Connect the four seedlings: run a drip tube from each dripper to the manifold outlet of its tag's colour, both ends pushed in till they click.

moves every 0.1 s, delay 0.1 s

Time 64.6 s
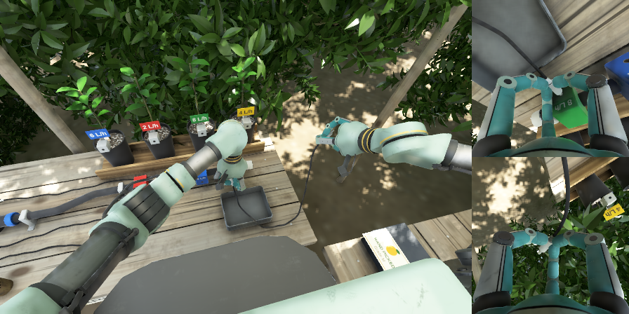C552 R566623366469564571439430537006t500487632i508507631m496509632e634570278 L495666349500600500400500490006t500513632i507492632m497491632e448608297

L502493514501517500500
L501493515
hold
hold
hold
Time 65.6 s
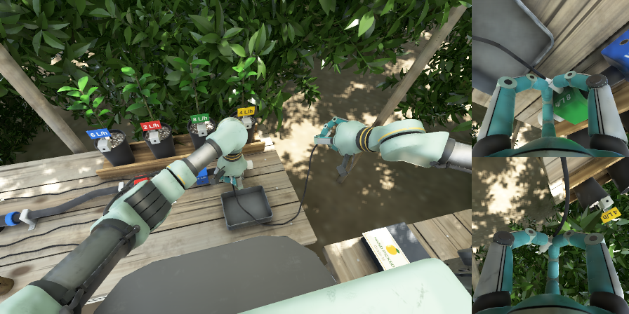C552 R562624366469566568435433535006t500487632i508507631m496509632e633573280 L495666351500600499400500507007t500514633i506492631m495491632e449607298

R450499494491482486500 L500492495t500510501i514495501m485497501
R445498491491481485500 L501484490t500509501i515495503m486496503
R442498490490479484500 L501470483t500504500i508498502m489497502
R441498490490479484500 L500457477501500500500t500500499i502501501m493499501
R441498492490479484500 L490448475503497498500i499501500m499500500
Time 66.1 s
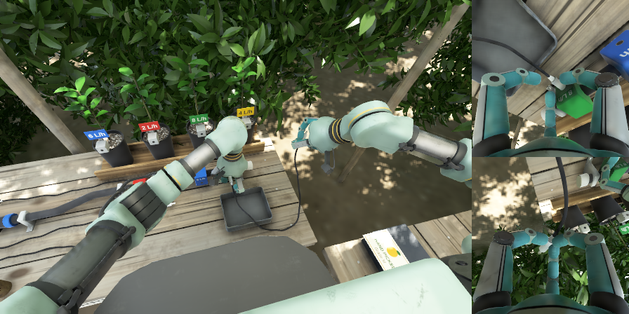C552 R545625362468578553418449526006t500487632i508507631m496509632e624583291 L495661347500600499400500508033t500524633i521487633m478488633e447607296

R440499493491479484500 L475447475506494497500m502501500e453494502
R438500493491480483500 L455454478510490495500e436498495
R435501493491480483500 L440462482513486494500e426502485
R432502492491480483500 L431469484515484493500e422505476
R430503491491480484500 L427473486515483492500e425506469
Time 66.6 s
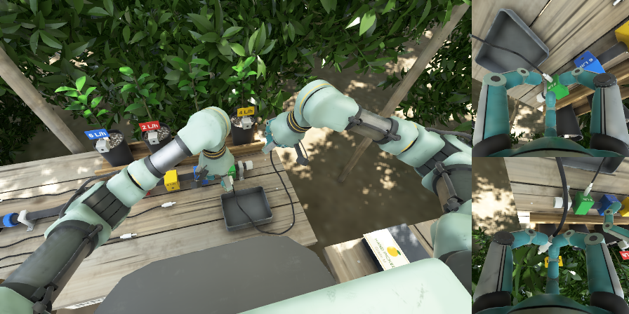C552 R519626359475591533404472504006t500487632i508507631m496509632e598589316 L480642339505599513400506496031t500523633i520488633m479489633e422607293

R427504490491480484500 L427475486516483492500e429507463
R425505490490480484500 L427476487516483492500e434508457
R423506490491480484500 L427477487516483492500e439510452
R422507491491481485500 L426478488516483492500e444510446
R426510496492483486500 L425480488516483493500e449511442
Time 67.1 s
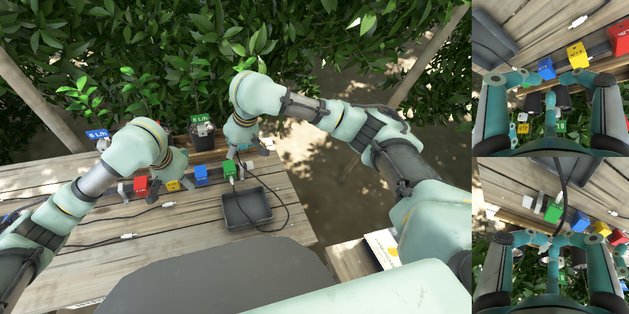C552 R495628356487598517402490483006t500487632i508507631m496509632e573586329 L456634336510594533404518478031t500523633i520488633m479489633e401609281

R434512504493485488500 L425482488517483493500
R452514514495490492500 L425484488517482493500
R469515523498494496500t500519487i480486480m517483479 L426487487517482492500e463510428
R485513523t500521485i478485477m519482476 L426488488517482492500e469508426
R494510520500499500500t500522482i476484473m521481472 L427490488518482493500
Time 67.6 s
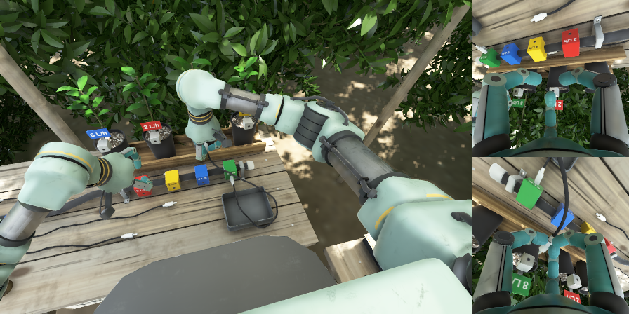C552 R475634360498600508405501468006t500487632i508507631m496509632e544584333 L428628332509583555414534462031t500523633i520488633m479489633e384613257

R499506513 L427492488518482493500
Rt500520485i479485478m518483477 L427493488518482493500e485502428
Rt500517488i482487483m515484482 L430494489517484493500e491501435
R500499500 L435495490515485494500e497502444
L444495491513487495500
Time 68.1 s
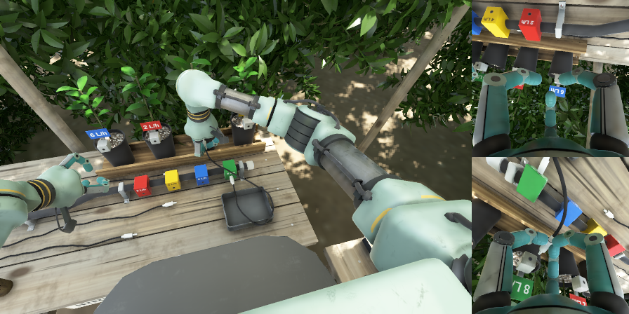C552 R473636364498600508406501467006t500487632i507507631m496509632e539585332 L397626329502567574429554454031t500523633i520488633m479489633e375614224

L454496493511488496500
L465497494509491497500
L475497496507493497500
L486498497
hold
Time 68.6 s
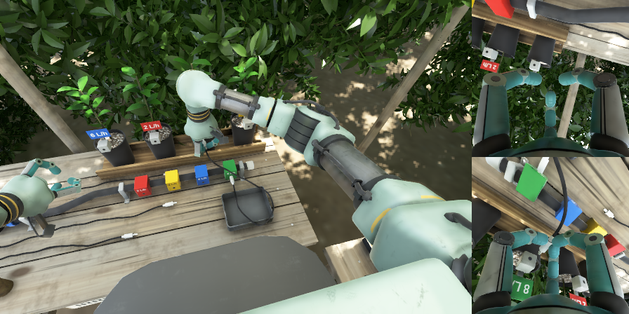C552 R473636364498600508405501467006t500487632i507507631m496509632e539586332 L383625327496558582438562452031t500523633i520488633m479489633e376615213

hold
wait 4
R503498499 L503498499
R504498500 L504498499
hold
hold
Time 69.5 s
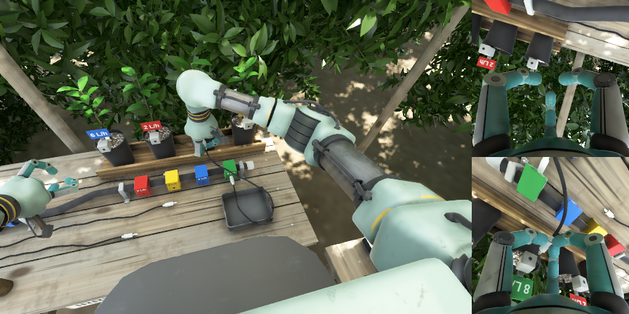C552 R473636364498600508405501467006t500487632i507507631m496509632e539586332 L383625327495557582438563452031t500523633i520488633m479489633e376615213

hold
hold
R499499505499503500500
R498500512498507500500
R497500518497508500500
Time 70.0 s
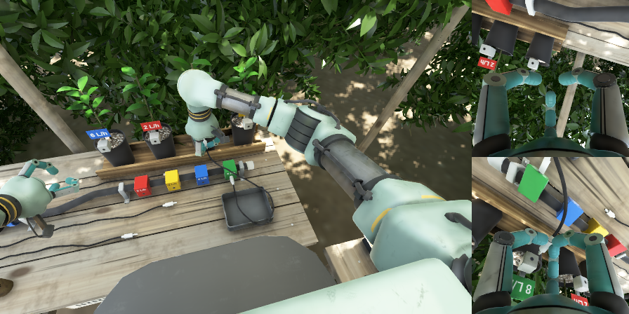C552 R473636365498600508405501468006t500487632i507507631m496509632e539586332 L383625327495557582438563452031t500523633i520488633m479489633e376615213

R497500519498507500500
R497501515
R498501511
R498501508500501500500
R499500507
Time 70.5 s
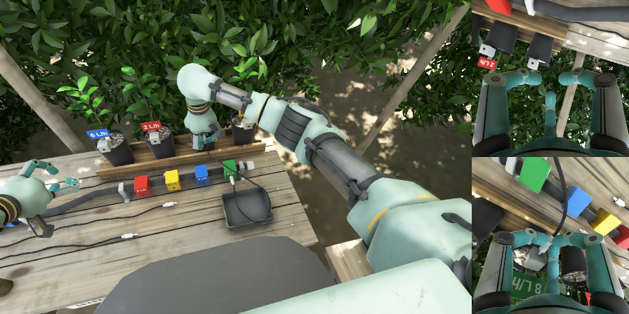C552 R472637372499600506403501475006t500488632i507507632m496509632e533584332 L383625327495557582438563452031t500523633i520488633m479489633e376615213

R500499508t500518487i481486481m516484480
R500499509t500520486i479485478m518482477 L501499500
R500499508t500522483i477484474m520481473
Ri476483473m521481472
hold
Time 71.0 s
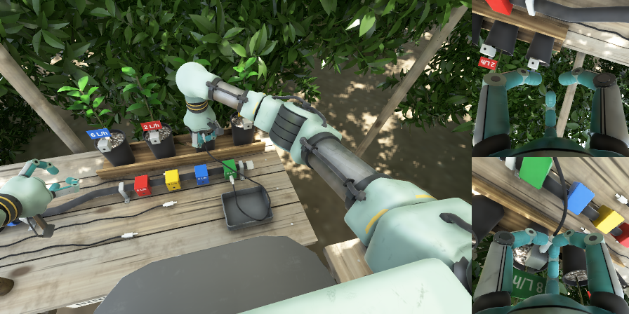C552 R471637374499600505403500476006t500488632i508507632m497509632e530583333 L383625328495557582438563453031t500523633i520488633m479489633e376615215

hold
Rt500523482
R501498505500499500500
R499497507500494500500
R497496508500489500500
R495494510500485500500
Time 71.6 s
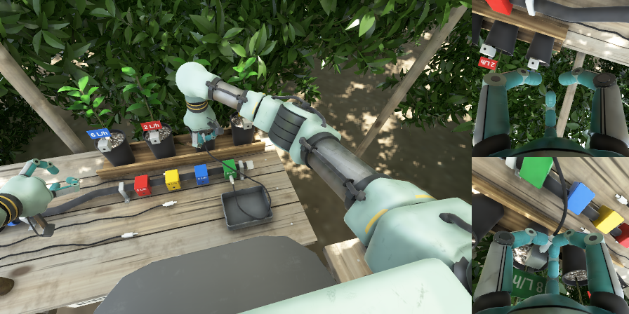C552 R470637375499600505404500473006t500487632i508507632m497509632e529583333 L383625328495557582438563453031t500523633i520488633m479489633e376615215

R494494511500484500500
R493494512501487501500
R494495510
R494496510501496501500
R494496510
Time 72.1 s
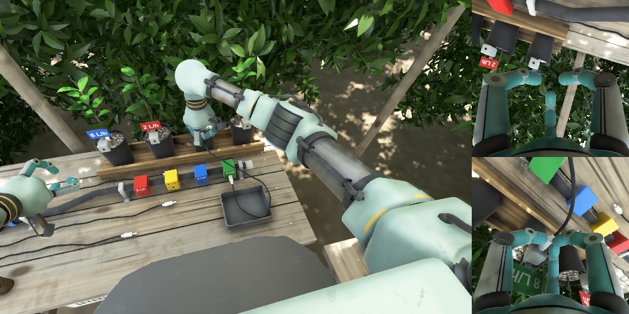C551 R469637377498600505409500459006t500487633i508507632m497509632e526582333 L382624328495557582438563453031t500523633i520488633m479489633e375615216

hold
hold
hold
R498497504501499500500m521483472
R501498499500500500500t500516488i483488483m513488483
R501499498t500501496i500497495m497498495
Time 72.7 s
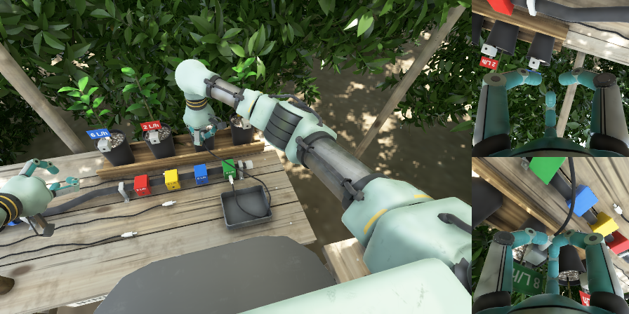C551 R470637377498600505409500459006t500487633i508507632m497509632e527582333 L382624328495557582438563453031t500523633i520488633m479489633e375615216

R501498498t500491499i511503500m486505500
R501492495t500490500i513504501m485505501
R503484490t500491502i514505503m487503503
R506471483t500496501i506503502
R510460479501500501500t500500501i501501501
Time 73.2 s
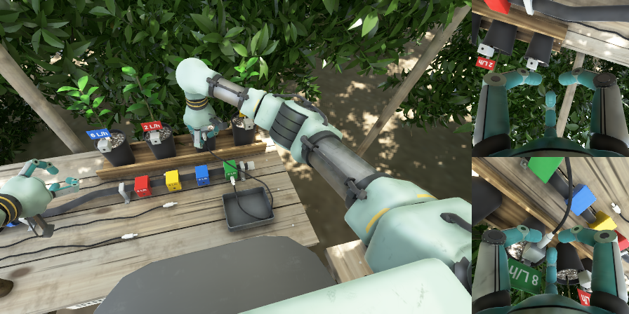C552 R471634373498600504409500459031t500476633i521512632m481512632e532582332 L383625327495557582439563452031t500523633i520488633m479489633e376615213

R520455478503503504500t500501500
R534458479505507507500
R547471485508511510500
R557485490510514512500e578512497
R562496494511516514500e581523488
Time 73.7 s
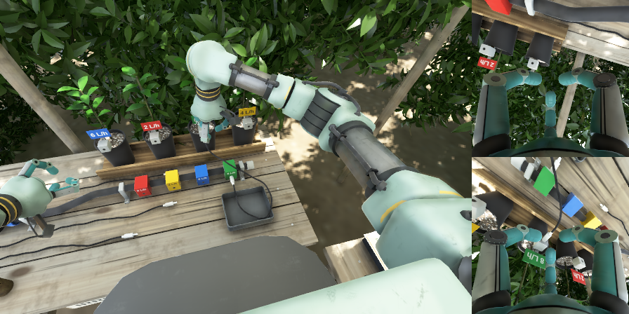C552 R482620367490599513406495467031t500476633i520512633m480512633e553578335 L383625327495557582438563452031t500523633i520488633m479489633e376615213

R564501497512516515500e580528480
R564502498512517516500e578528474
R563503499512516515500e576527468
R563503499512517515500e573525462
R563504499512516515500e570523457
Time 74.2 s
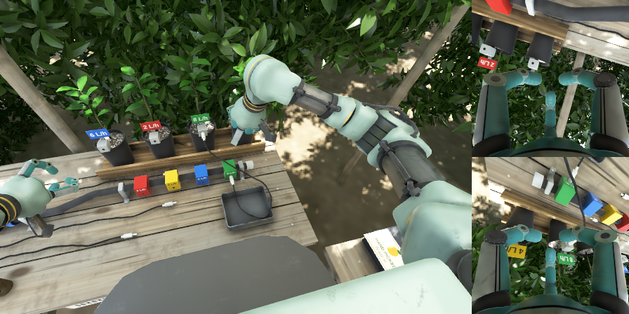C552 R505621367476592532403479486031t500476633i520512633m480512633e583588326 L383624327495557582438563452031t500523633i520488633m479489633e375615213

R563503499512517515500e568519452
R563504499512516515500e566516448
R563504499513516515500
R563504499513516515500
R562503499513517515500
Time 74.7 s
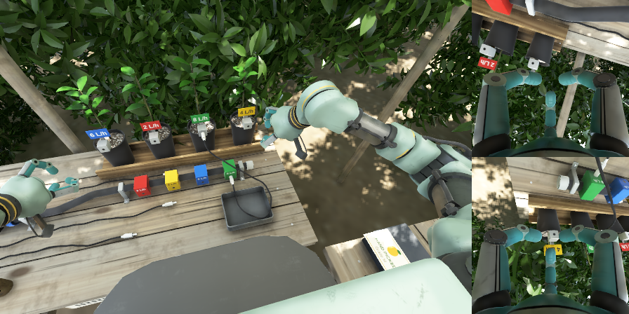C552 R529623368467579552408461502031t500476633i520512633m480512633e608594306 L383624327495557582438563452031t500523633i520488633m479489633e375615213

R561503499513516515500
R557502499512515514500
R552503499511514512500
R544502498509512511500
R536502498508510509500
